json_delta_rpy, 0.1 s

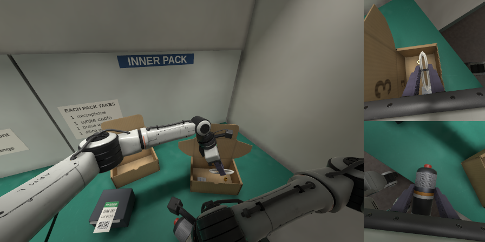R 283 -4 88, 19 14 -97, 82 -57 8, 57. L 525 -121 112, 1 -44 -90, -100 -7 2, 22. Base. Camera 159 11 589, 84 11 -53, 13 -99 0

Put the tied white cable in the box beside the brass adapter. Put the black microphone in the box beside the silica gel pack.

{"right": {"grip": 0.39}, "left": {"position": {"x": 0.0, "y": -0.4, "z": -26.3}, "grip": 0.13}}
